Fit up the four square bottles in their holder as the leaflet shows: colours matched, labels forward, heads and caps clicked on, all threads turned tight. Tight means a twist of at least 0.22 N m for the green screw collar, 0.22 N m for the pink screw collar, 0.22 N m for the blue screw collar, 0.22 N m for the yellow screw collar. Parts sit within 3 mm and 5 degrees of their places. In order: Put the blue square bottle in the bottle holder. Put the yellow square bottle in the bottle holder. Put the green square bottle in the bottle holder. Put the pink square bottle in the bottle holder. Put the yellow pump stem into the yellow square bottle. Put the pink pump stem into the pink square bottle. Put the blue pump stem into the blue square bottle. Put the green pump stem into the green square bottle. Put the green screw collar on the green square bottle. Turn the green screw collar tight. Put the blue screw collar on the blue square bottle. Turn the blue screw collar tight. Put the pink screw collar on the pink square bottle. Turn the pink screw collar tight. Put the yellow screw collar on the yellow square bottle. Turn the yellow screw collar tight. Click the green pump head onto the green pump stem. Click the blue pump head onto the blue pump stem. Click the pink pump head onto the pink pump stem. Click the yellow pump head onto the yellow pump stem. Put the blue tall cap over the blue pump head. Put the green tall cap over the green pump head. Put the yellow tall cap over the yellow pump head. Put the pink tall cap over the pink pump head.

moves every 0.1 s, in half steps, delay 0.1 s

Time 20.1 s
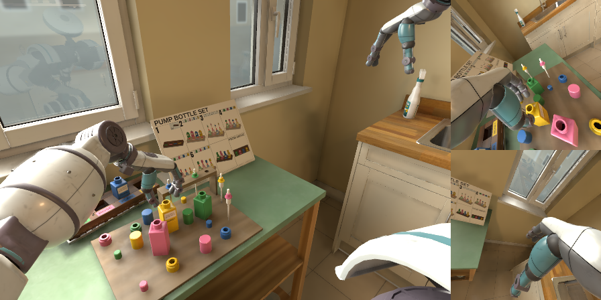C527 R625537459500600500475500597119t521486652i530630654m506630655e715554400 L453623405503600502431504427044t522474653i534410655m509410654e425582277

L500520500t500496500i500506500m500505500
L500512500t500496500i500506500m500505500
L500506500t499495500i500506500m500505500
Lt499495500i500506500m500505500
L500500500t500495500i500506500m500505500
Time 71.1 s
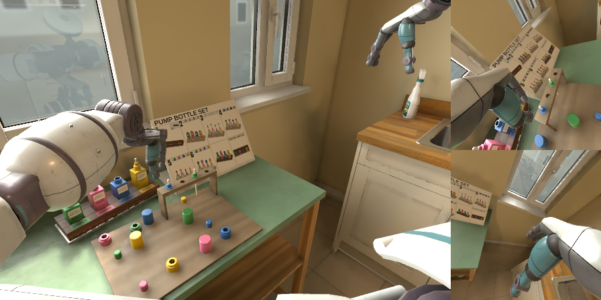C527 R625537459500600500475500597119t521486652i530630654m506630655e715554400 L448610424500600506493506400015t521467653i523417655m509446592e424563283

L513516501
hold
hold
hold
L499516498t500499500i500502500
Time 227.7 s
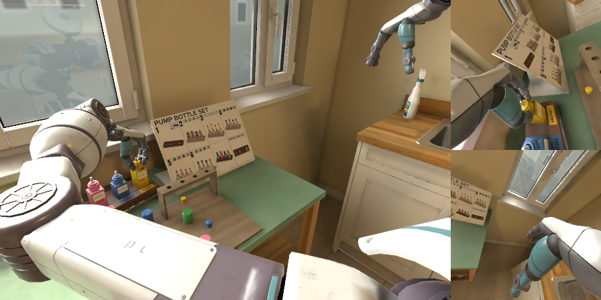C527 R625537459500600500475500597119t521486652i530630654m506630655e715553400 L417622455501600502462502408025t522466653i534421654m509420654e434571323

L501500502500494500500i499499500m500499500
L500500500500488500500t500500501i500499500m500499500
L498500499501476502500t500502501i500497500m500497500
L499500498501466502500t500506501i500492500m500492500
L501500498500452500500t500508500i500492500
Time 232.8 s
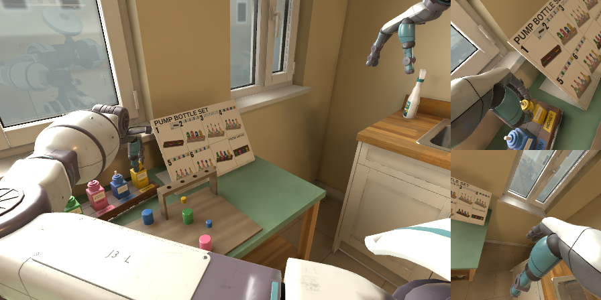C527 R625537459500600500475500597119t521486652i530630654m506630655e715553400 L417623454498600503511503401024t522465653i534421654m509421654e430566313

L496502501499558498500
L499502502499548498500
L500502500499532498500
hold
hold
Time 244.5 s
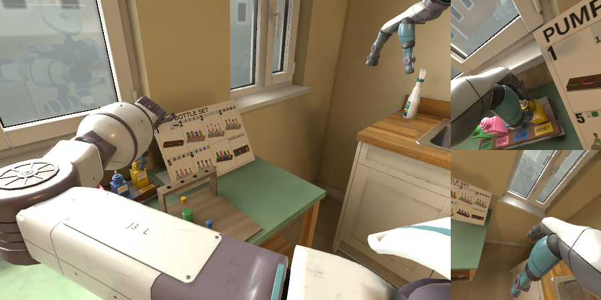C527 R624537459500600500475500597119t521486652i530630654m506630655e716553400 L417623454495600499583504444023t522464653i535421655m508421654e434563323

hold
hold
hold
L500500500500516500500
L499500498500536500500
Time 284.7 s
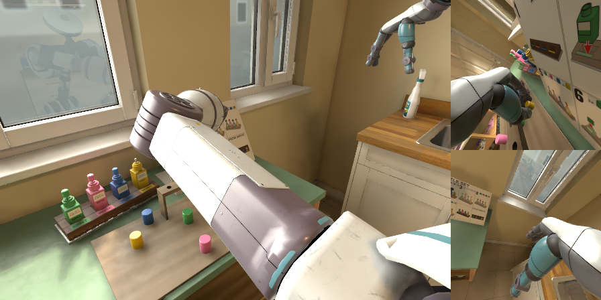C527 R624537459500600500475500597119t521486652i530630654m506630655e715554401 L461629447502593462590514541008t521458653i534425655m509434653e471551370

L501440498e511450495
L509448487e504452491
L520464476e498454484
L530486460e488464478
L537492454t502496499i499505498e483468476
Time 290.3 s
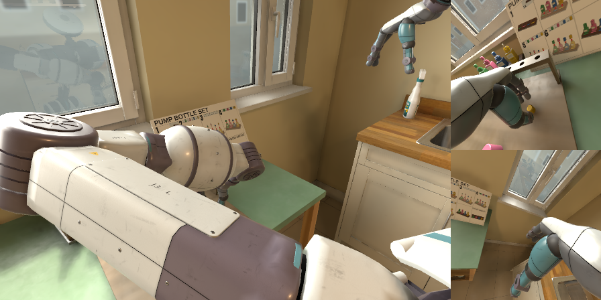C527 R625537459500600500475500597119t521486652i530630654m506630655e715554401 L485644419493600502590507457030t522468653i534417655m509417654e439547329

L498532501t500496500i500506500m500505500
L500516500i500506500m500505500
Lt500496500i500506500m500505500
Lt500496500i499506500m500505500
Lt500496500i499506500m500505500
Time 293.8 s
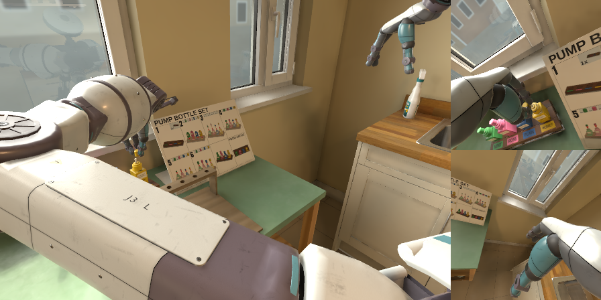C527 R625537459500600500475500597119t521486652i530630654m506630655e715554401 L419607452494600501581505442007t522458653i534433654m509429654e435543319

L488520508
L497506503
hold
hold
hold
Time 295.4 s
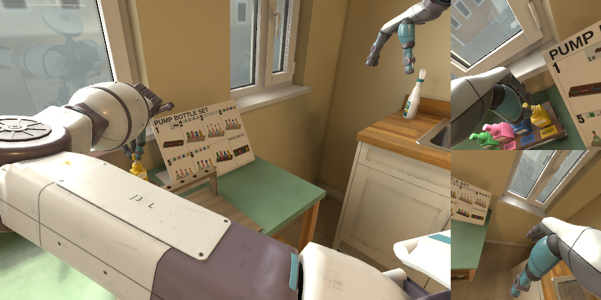C527 R625537459500600500475500597119t521486652i530630654m506630655e715554401 L417612454494600502581506441007t522458653i534433654m509429654e435546321

L498518499
L498520499
L498524499
L498526499
L498526499
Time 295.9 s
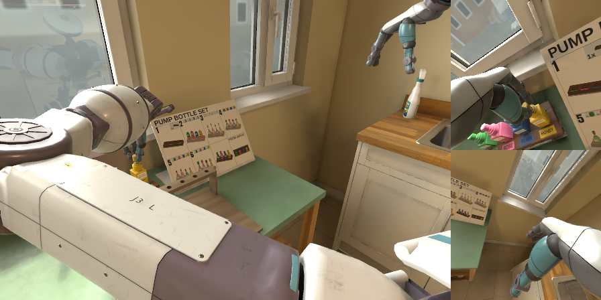C527 R625537459500600500475500597119t521486652i530630654m506630655e715554401 L417614454494600502581506441007t522458653i534433654m509429654e435547321

L498516499
L499508498
L499500498e502490499
L498494499
L498490501
L500490500
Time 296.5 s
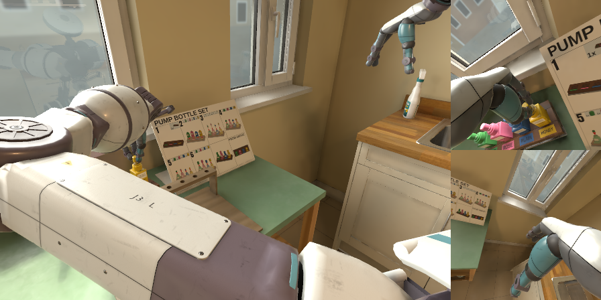C527 R625537459500600500475500597119t521486652i530630654m506630655e715554401 L417614454494600502581506441007t521458653i534433654m509429654e435546321

hold
hold
hold
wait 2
L499498498
hold
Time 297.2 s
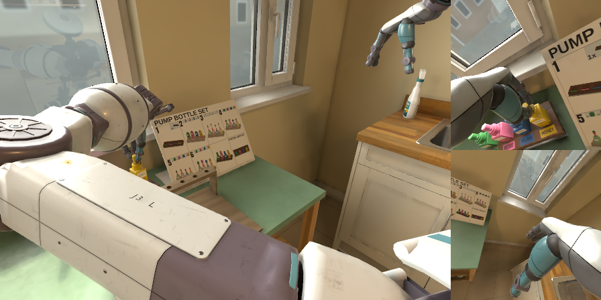C527 R625537459500600500475500597119t521486652i530630654m506630655e715554401 L417613454494600501581505441007t521458653i534433654m509429654e435545321

L498498501
hold
L500498500t502482494
hold
L500502500500502500500t501491498i499504499m500505498
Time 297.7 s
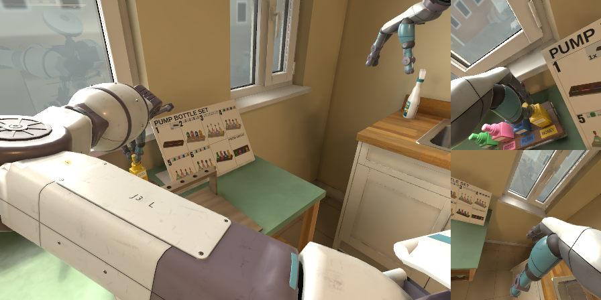C527 R625537459500600500475500597119t521486652i530630654m506630655e715554401 L417613454494600501581505441007t522458653i534433654m509429654e435545321

L500508500500504500500t499500500i500501500m500501500
L500510500t500501500i500499500m500499500
hold
L500500500t500500499i500499500m500499500
Lt500501500i500499500m500499500
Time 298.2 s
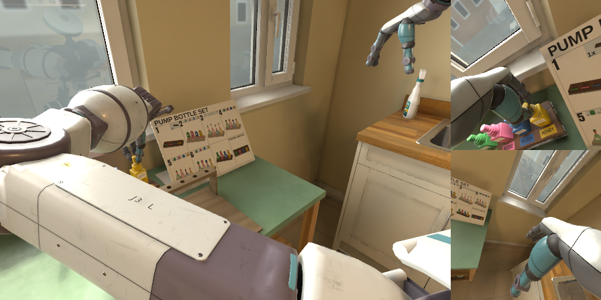C527 R625537459500600500475500597119t521486652i530630654m506630655e715554401 L417614454494600502580505440010t522460653i535431655m509427655e435546321

L500498500t500505500i500495500m500495500
L500494500t500509500i500487499m500490499
L500482500t500510500i499483499m500488499
L499464498500498500500t500510500i499485500m500489500
L506456484t500509500i499489501m500490501
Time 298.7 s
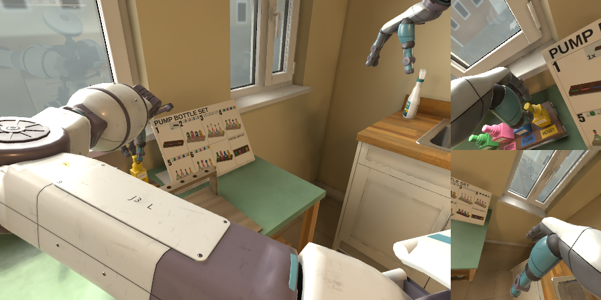C527 R625537459500600500475500597119t521486652i530630654m506630655e715554401 L417612454494600502580505440033t522470653i534416654m509415654e435546321

L517460458500502500500t500509500i500492501m500492501e487486460
L527478432499508498500t500505500i500495500e477494432
L532496414499510498500t500502500e471510417
L536516405498510499500e471518411
L538526406498510499500
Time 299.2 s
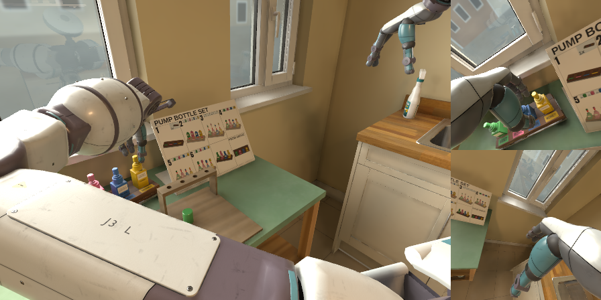C527 R625537459500600500475500597119t521486652i530630654m506630655e715554401 L423606439495600502577506436052t521479653i534406654m509406655e431544308

L537538411497510497500
L535552418497510497500
L530566427497510497500
L525578439
L517584456499504498500
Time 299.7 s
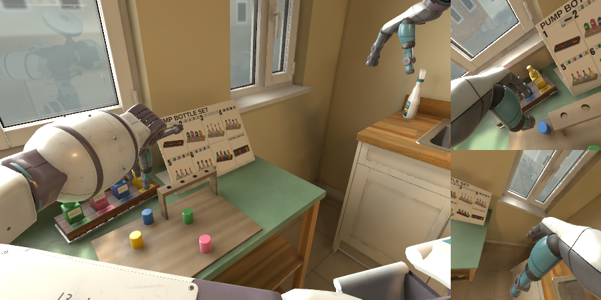C527 R625537459500600500475500597119t521486652i530630654m506630655e715554401 L432618418496600502571504430052t521479653i534406654m509406655e425554287

L511584472499504498500
L506574486
L503556495
L501534498
hold
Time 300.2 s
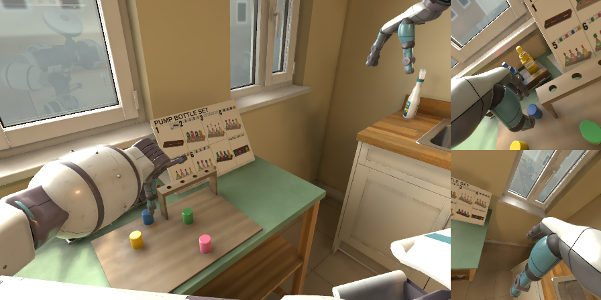C527 R625537459500600500475500597119t521486652i530630654m506630655e715554401 L434636413496600501570503429052t521479653i534406654m509406655e424561282

L500502500
L500500500
hold
hold
L500520500t500497500i500501500m500502500
L500540500t500494500i500505500m500505500
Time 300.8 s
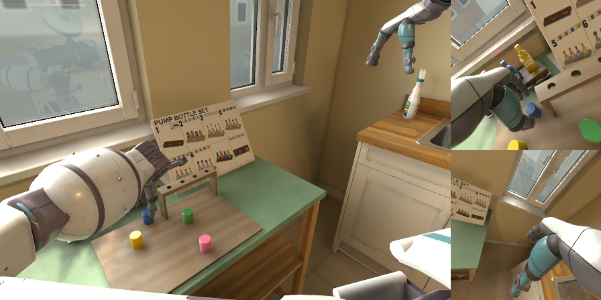C527 R625537459500600500475500597119t521486652i530630654m506630655e715554401 L434637413497600501570503429052t521479653i534406654m509406655e424561282

L500548500m500505500
L501538502t500495500i500505500m500506500
L500522500t500496500i500505500m500506500
Lt500496500i500505500m500506500
Lt500496500i500505500m500506500
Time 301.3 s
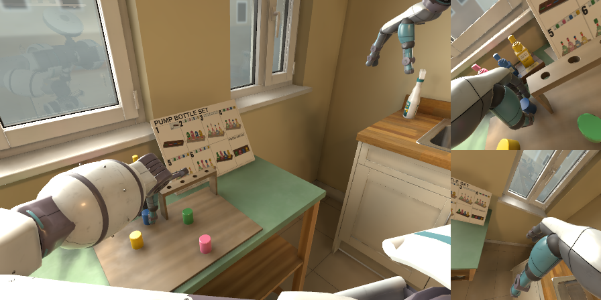C527 R625537459500600500475500597119t521486652i530630654m506630655e715554401 L434646413497600501570503429038t522471653i534413654m509414655e424563284

Lt500496500i500505500m500506500
Lt500496500i500505500m500506500
Lt500499500i500505500m500506500
Lt500495499i500502500m500503499
Lt501483496i499506498m500506497
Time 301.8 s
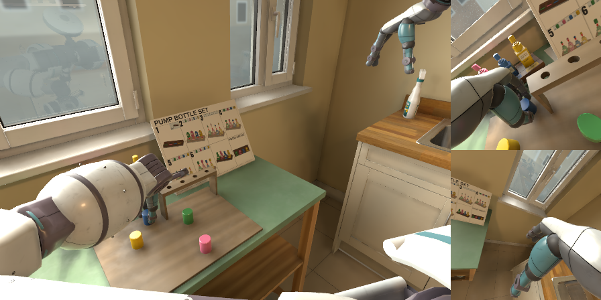C527 R625537459500600500475500597119t521486652i530630654m506630655e715554401 L434646413497600502570503429027t522468654i534420655m509422655e424563283

Lt502472491i498510496m499510494
Lt503471491i498513496m499513494
Lt503471491i498515496m499514494
Lt502472491
L500496500
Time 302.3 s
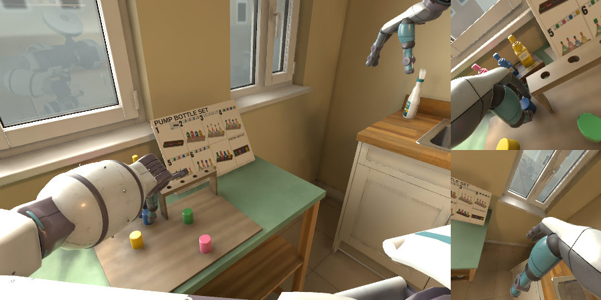C527 R625537459500600500475500597119t521486652i530630654m506630655e715554401 L434646412497600501570503429023t522465653i534420655m508422654e424563283

L500490500
L501478502
L497462503
L487438512500498500500e502482501
L475418522e502476508
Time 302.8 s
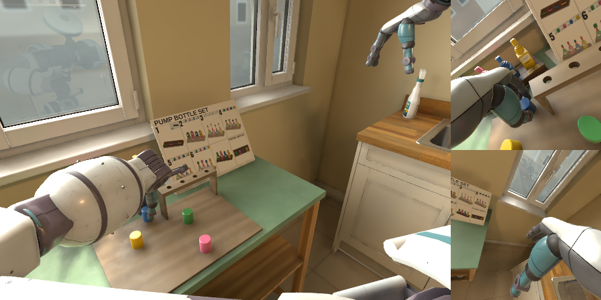C527 R625537459500600500475500597119t521486652i530630654m506630655e715554401 L434642413497600501570503429023t522465653i534420655m508423654e424563283

L462410535e504470515
L452416543
L441420550498498501500
L438422555
L436428555501498502500
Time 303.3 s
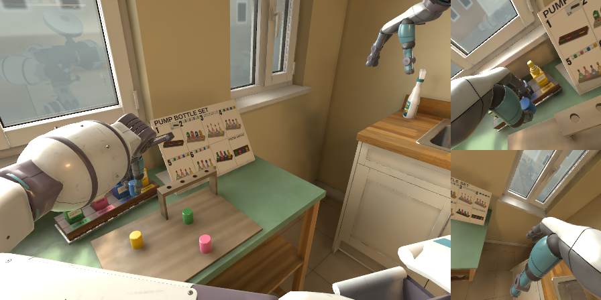C527 R625537459500600500475500597119t521486652i530630654m506630655e714555401 L423620422497600501571503430023t522465653i534420655m508423654e425556288

L435434558501498502500
L435446556501496502500e513472554
L440462552e513476548
L456492537e509490533
L476520519e503506520
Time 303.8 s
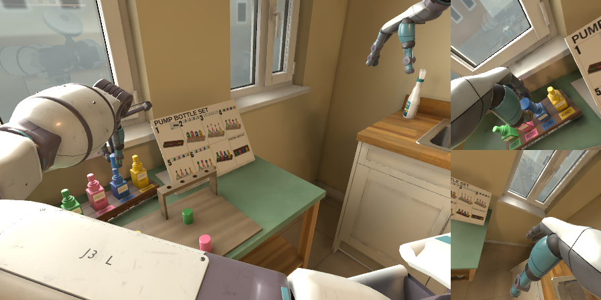C527 R625537459500600500475500597119t521486652i530630654m506630655e715554401 L407604436497600501572503431023t522465653i534420655m508423654e428549301

L491522507e501506502
hold
hold
hold
L500500500
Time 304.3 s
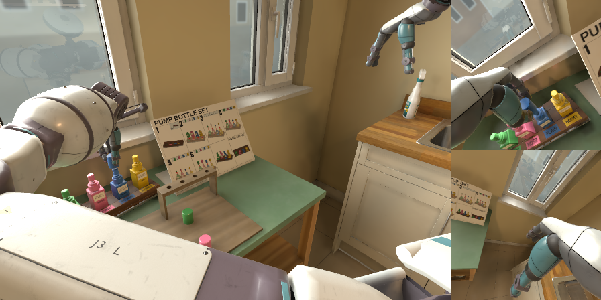C527 R624537459500600500475500597119t521486652i530630654m506630655e714555401 L404607439496600501572503431023t522465653i534420655m508423654e429550303

hold
L498502501
hold
hold
Lt503472491i497515495
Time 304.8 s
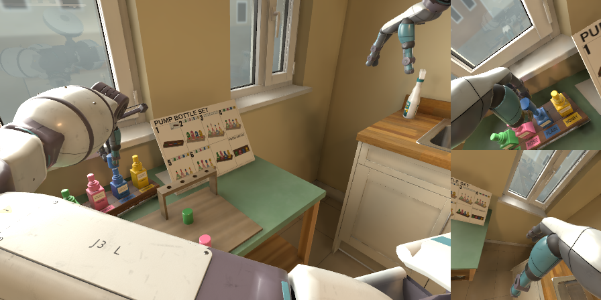C527 R625537459500600500475500597119t521486652i530630654m506630655e714555401 L403607439496600501572503431023t522465653i534420655m508423654e429550303

Lm500513496
hold
L500504500501500498500
L498508501503500495500
L498514501502500493500
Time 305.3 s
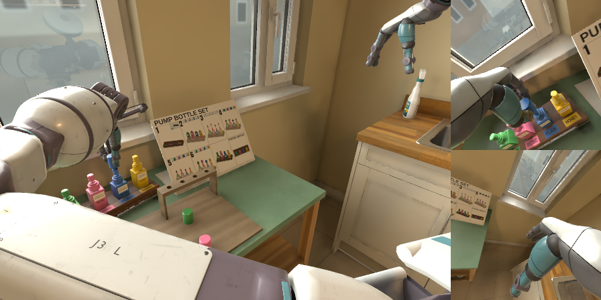C527 R625537459500600500475500597119t521486652i530630654m506630655e714555401 L404608439497600501573503431023t522465653i533420655m509423655e429550303

L498518501
L500522500
L500524500
L500524500
L500524500
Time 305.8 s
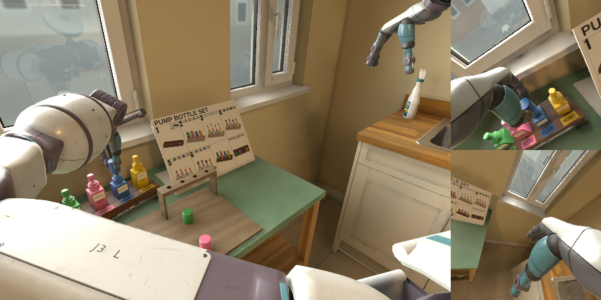C527 R625537459500600500475500597119t521486652i530630654m506630655e714555401 L404613439500600502573502431023t522465653i533420655m509423655e428552303

L500524500
L500524500
L499524498
L500524500e500502500
L500520500e501498502
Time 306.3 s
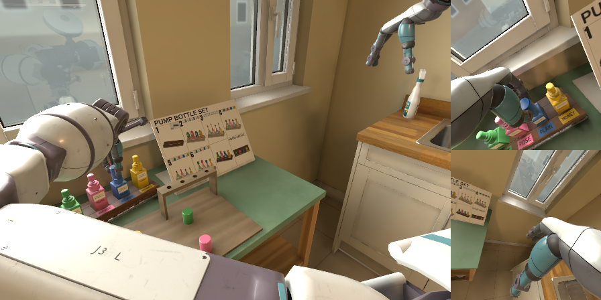C527 R625537459500600500475500597119t521486652i530630654m506630655e714555401 L403619439500600502573502431023t522465653i533420655m509423655e428554303

hold
L500512500
L500502500
L500496500
L500490500
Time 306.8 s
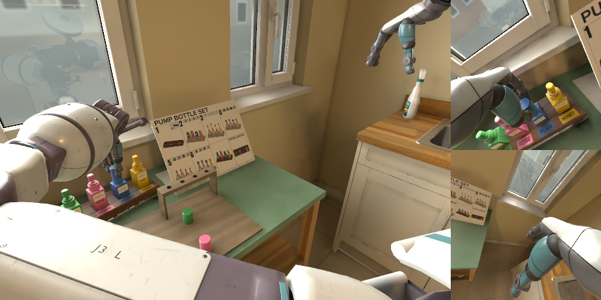C527 R625537459500600500475500597119t521486652i530630654m506630655e715554401 L403619439499600502573502431023t522465653i533420655m509423655e428553303

L500486500
hold
hold
hold
hold
hold
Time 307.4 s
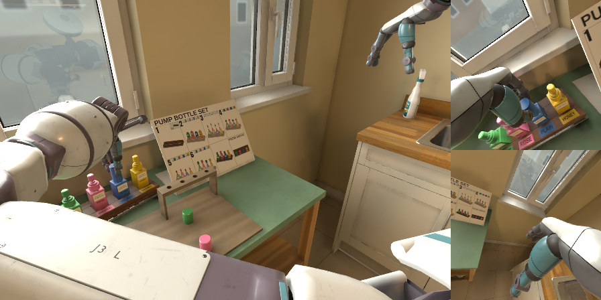C527 R625537459500600500475500597119t521486652i530630654m506630655e715554401 L403617439499600502573502431023t522465653i533420655m509423655e428553303

hold
L502496499
hold
hold
hold
L500506500500502500500t502478494i499512497m500510496
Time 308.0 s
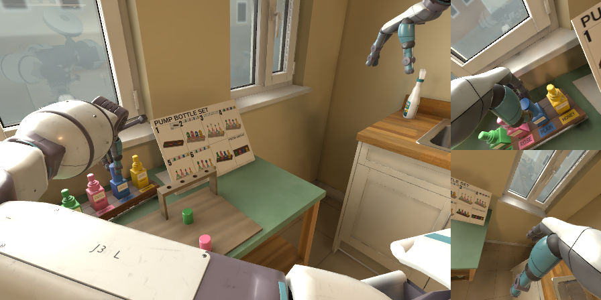C527 R625537459500600500475500597119t521486652i530630654m506630655e715554401 L404617439499600502573502431023t522465653i533420655m509423655e428553303

L502512499t501493499i500504499m500503499
L502510499500502500500t500501500i499500500m499500500
Li499499500m500499500
L500498500i499499500m500499500
L500496500t500500499i500499500m500499500
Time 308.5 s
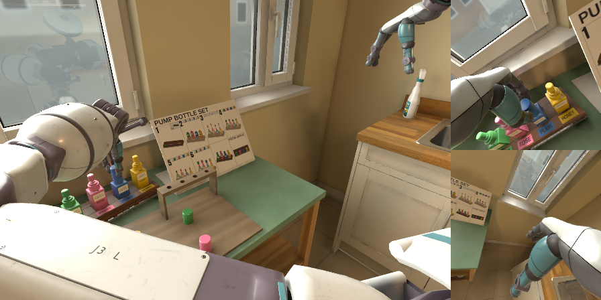C527 R625537459500600500475500597119t521486652i530630654m506630655e715554401 L404618439499600502572502430028t522468654i533419655m509422655e428554303

L500492500t500502500i500497500m500497500
L500486500t500506499i500493499m500491499
L500472500502498499500t500508500i500491499m500488499
L504456499500500500500t500509500i500490500m500488500
L522446490500512500500t500505500i500494500e498482480
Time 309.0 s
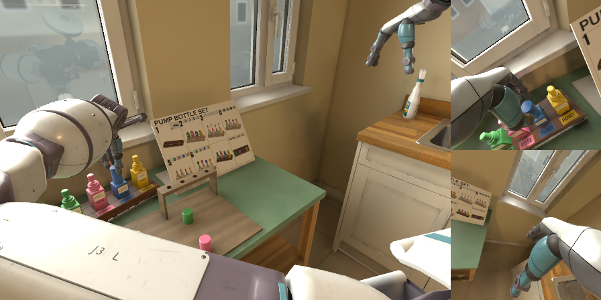C527 R625537459500600500475500597119t521486652i530630654m506630655e715554401 L404614439499600503572503431044t521475653i533410654m509411654e428553303

L547448481500528500500
L571472470500546500500
L587500463498558501500
L593520460498564501500
L594524459499564498500
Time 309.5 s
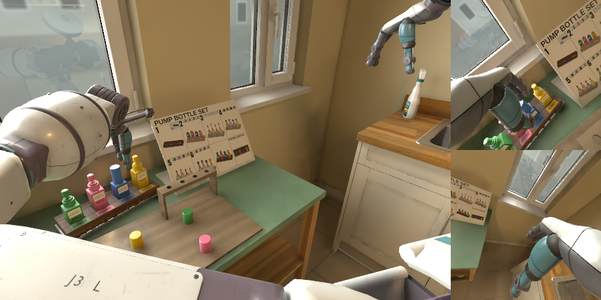C527 R625537459500600500475500597119t521486652i530630654m506630655e715554401 L420607432499600502544503410052t521478653i533406654m509406655e426553293

L594526459499564498500e493518454
L597524461499564498500e496512462
L597522461499564498500
L595524461499564498500
L595526461499564498500
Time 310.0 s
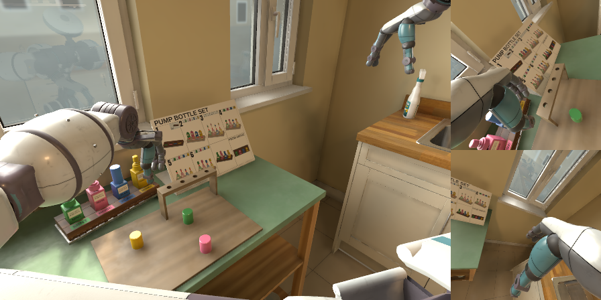C527 R625537459500600500475500597119t521486652i530630654m506630655e715555401 L445613422500600503488503401052t521478653i533406654m509406655e425558283

L593528462499564498500
L583544464499556498500
L569562471499546496500e500510508
L545580481499530496500e499512511
L521582492499514498500e499512511
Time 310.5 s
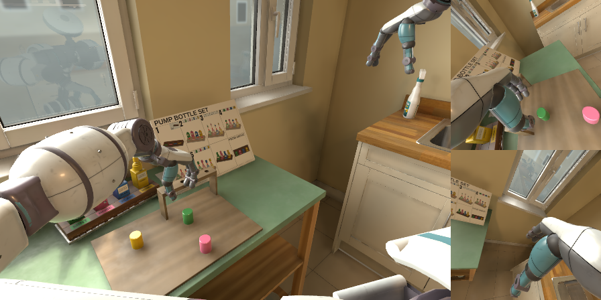C527 R625537459500600500475500597119t521486652i530630654m506630655e715554401 L466623414501600503443503418052t521478653i533406654m509406655e424561282

L507574496499504498500
L502552499499502498500
L502526499
hold
hold
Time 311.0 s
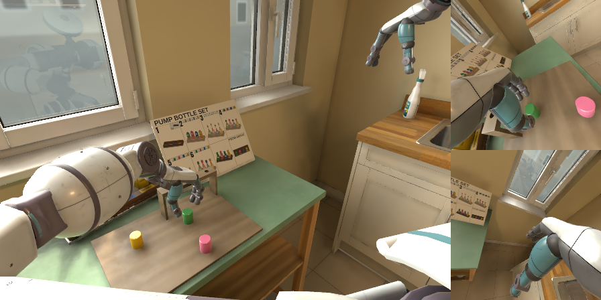C527 R625537459500600500475500597119t521486652i530630654m506630655e715554401 L467637413502600502440503420052t521478653i533406654m509406655e424564284

hold
L496520501t500498500i501501500m500503499
L494540502t500495500i501504500m500506499
L496548501
L499538502t500496500i500504500m501504500
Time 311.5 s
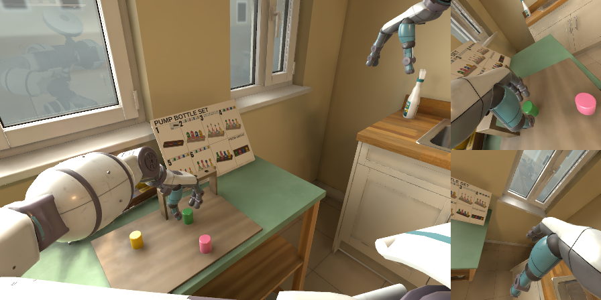C527 R625537459500600500475500597119t521486652i530630654m506630655e715554401 L467642413502600502440503420046t522475653i534408654m509410654e424565285

L500522500t500497500i500504500m501504500
Li500504500m500504500
Lt500497500i500504500m500504500
Lt500497500i500504500m500504500
Lt500497500i500504500m500504500
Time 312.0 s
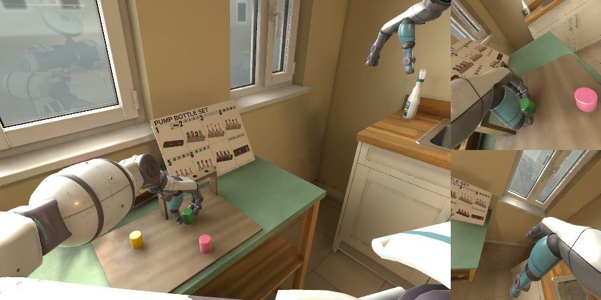C527 R625537459500600500475500597119t521486652i530630654m506630655e715554401 L467646413502600502440503420035t522471653i534414654m509416654e424566285

Lt500497500i500504500m500504500
Lt499497500i500504500m500504500
Lt499497500i500504500m500504500
Lt500501500i500501500m500499500
Lt501490498i499503499m500504498
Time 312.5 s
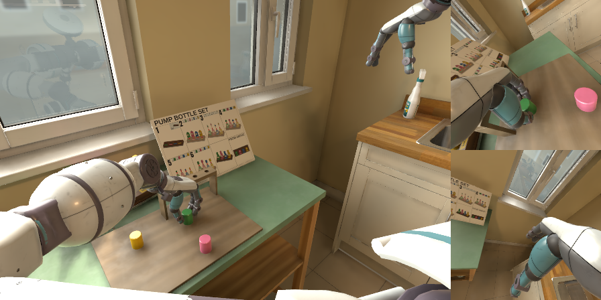C527 R625537459500600500475500597119t521486652i530630654m506630655e715554401 L467646413502600503440504420028t521468653i534420654m509421655e424566285

Lt502479494i498508497m499509496
Lt503471491i498513496m499513495
L500496500
L500490500i498514496m499513495
L500478500
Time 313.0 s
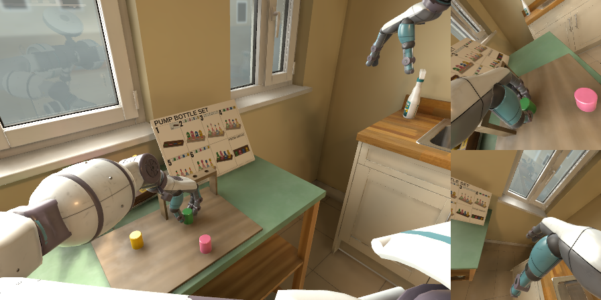C527 R625537459500600500475500597119t521486652i530630654m506630655e715554401 L467645413502600503440504420024t522465652i534420654m509422654e424566285

L500464500e499486496
L498440501e500482492
L496416501e499482490
L489400499500498500500e503478487
L477396498498496501500
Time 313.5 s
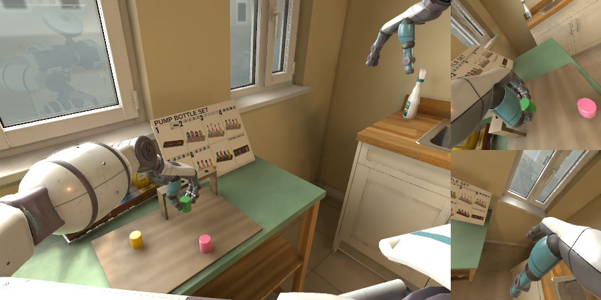C527 R625537459500600500475500597119t521486652i530630654m506630655e715554401 L466631413502600503440504420023t522465652i534420654m508423653e424563283

L445412497498492501500
L412436497500490500500
L387460496499486498500
L378476495498484499500
L374482494498484501500e501500487
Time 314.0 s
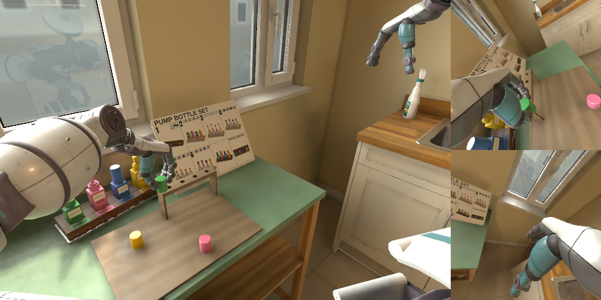C527 R625537459500600500475500597119t521486652i530630654m506630655e715554401 L446613412503600503447504415023t522465652i534420654m508423653e424561278

L374482496501484502500e501494489
L376480495501484502500
L376482493499484502500
L374480494499484502500
L374482496501484502500e502488520
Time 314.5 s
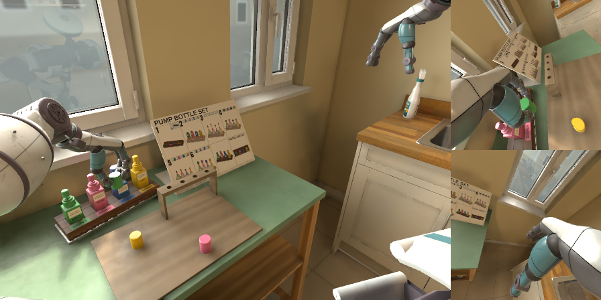C527 R625537459500600500475500597119t521486652i530630654m506630655e715554401 L414608410502600503460503409023t522465652i534420654m508423653e424561277

L376484495501484502500
L381484496501484502500
L395492496499486502500
L412500497499490502500
L442514500499492502500
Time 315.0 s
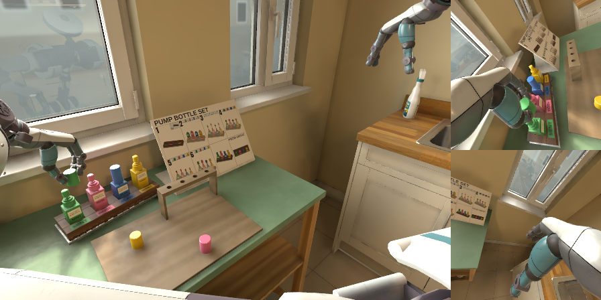C527 R625537459500600500475500597119t521486652i530630654m506630655e715554401 L384604409503600503472504404023t522465652i534420654m508423653e425559284

L467522501
L488516501
L498506501
hold
L502500499501500502500t502474492i498514496m500511496
